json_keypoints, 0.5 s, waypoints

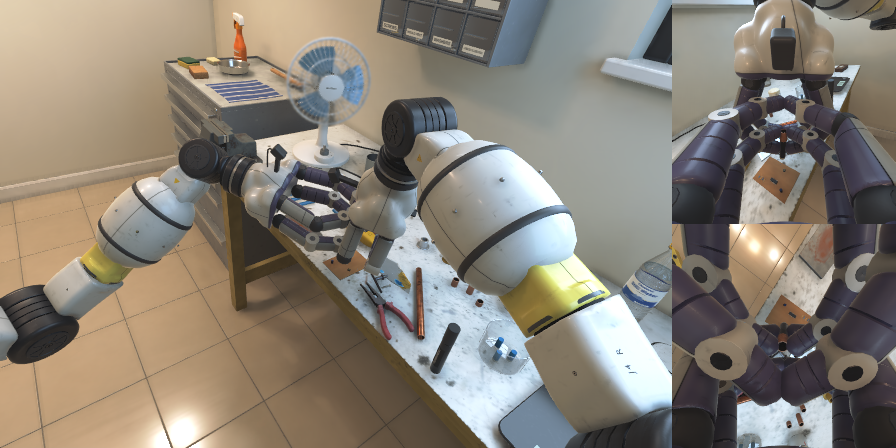R 858 -162 81, 18 21 -96, 96 15 22, 6, tips 29 -16 210, 29 15 210, -29 10 209, -29 -10 209. L 835 -144 162, 18 -97 -18, -97 -14 -21, 0, tips 29 10 232, 29 -9 232, -29 -17 234, -29 17 234. Camera 258 -344 602, 74 31 -59, 45 -89 10
{"right": {"points": [836.1, -187.4, 195.8, 845.5, -164.3, 77.8, 870.4, -160.4, 83.4], "thumb": [29.5, -16.1, 210.1], "index": [29.5, 15.4, 210.0], "middle": [-29.5, 9.8, 208.6], "ring": [-29.5, -9.5, 208.6]}, "left": {"points": [813.4, -28.0, 183.6, 825.7, -145.5, 160.4, 845.1, -142.6, 164.6], "thumb": [29.5, 9.6, 232.0], "index": [29.5, -9.4, 231.9], "middle": [-29.5, -16.8, 233.6], "ring": [-29.5, 16.6, 233.5]}}

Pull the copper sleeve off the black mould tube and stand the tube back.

{"right": {"points": [836.1, -186.8, 195.9, 848.4, -163.6, 78.3, 867.7, -160.6, 82.7], "thumb": [29.5, 0.5, 199.9], "index": [29.5, -10.1, 194.5], "middle": [-29.5, -12.4, 194.4], "ring": [-29.5, 13.2, 194.4]}, "left": {"points": [811.0, -31.1, 194.3, 821.7, -149.0, 171.0, 844.2, -145.6, 176.0], "thumb": [29.5, 13.9, 232.8], "index": [29.5, -14.7, 233.1], "middle": [-29.5, -14.1, 232.8], "ring": [-29.5, 15.0, 232.8]}}
